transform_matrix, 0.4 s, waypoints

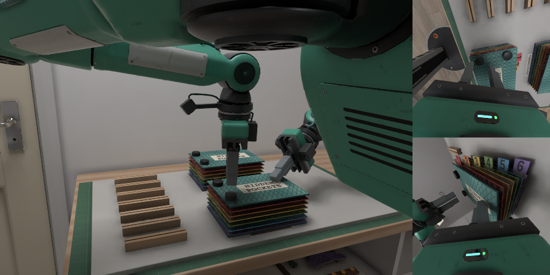R 450 -34 940, -35 80 -49, -1 -53 -85, 0. L 400 109 980, 1 0 -100, 93 -37 1, 36. Base. Camera -116 355 1211, 91 -33 -26, -34 -94 2
right matrix: 0.936 -0.008 -0.352 0.450 0.295 -0.529 0.796 -0.034 -0.193 -0.849 -0.493 0.940; gripper: 0.000
left matrix: 0.372 0.928 0.008 0.400 0.928 -0.372 0.001 0.109 0.004 0.007 -1.000 0.980; gripper: 0.036
base: 0.000 0.000 0.000

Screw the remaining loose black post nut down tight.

right matrix: 0.936 -0.008 -0.353 0.449 0.293 -0.540 0.789 -0.034 -0.197 -0.841 -0.503 0.937
left matrix: 0.356 0.935 0.006 0.394 0.935 -0.356 0.001 0.109 0.003 0.005 -1.000 0.966
